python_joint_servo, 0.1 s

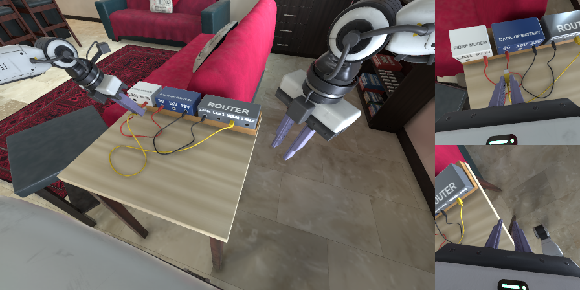R joints 122 15 -117 95 -61 65 -76, 461 -15 158, 8 11 -99, -58 -80 -14, 29. L joints 109 83 -116 92 -81 57 4, 516 476 89, 43 -17 -89, -8 -99 15, 14. Torso joints 236. Base. Camera 143 29 483, 62 24 -75, 37 -93 0
right.servo_j([2.130, 0.263, -2.039, 1.652, -1.068, 1.129, -1.331])
right.gripper.move(0.029)
left.servo_j([1.910, 1.441, -2.017, 1.609, -1.412, 0.996, 0.063])
left.gripper.move(0.014)
torso.move(0.236)
base.move(0.000, 0.000, 0.000)

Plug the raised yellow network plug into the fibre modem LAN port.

right.servo_j([2.124, 0.252, -2.041, 1.616, -1.045, 1.186, -1.355])
left.servo_j([1.873, 1.454, -2.009, 1.538, -1.467, 0.945, 0.039])
left.gripper.move(0.000)
